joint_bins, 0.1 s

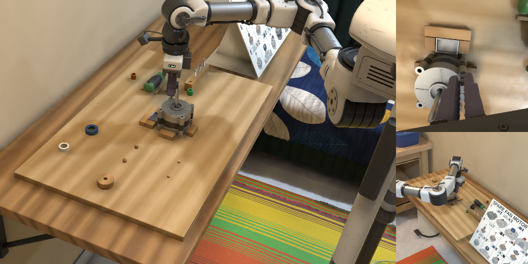R joints 49 94 -85 109 -84 93 -154, 710 47 113, 0 0 -100, 56 -83 0, 8. Torso joints 619. Base. Camera -33 1008 898, 44 -66 -60, -79 -61 9

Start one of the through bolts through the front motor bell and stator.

128 127 127 128 127 127 128 1 128 128 128 128
